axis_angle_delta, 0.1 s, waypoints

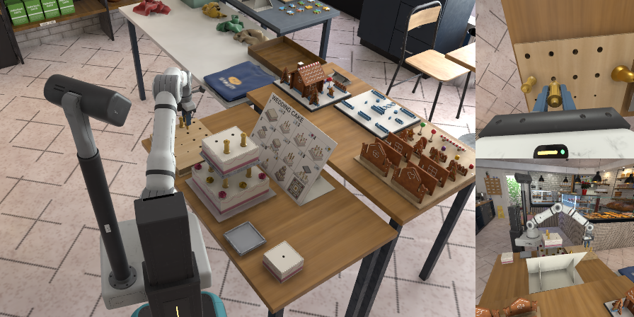R 701 -191 104, 1 -1 -100, -95 -32 0, 23. Base. Camera -964 11 1330, 73 -19 -66, -25 -97 1

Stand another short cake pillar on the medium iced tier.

position: -1.4 -0.3 2.8; rotation: 0.84 -0.53 -0.11 0.5; gripper: 0.0
base: -0.1 0.0 0.0
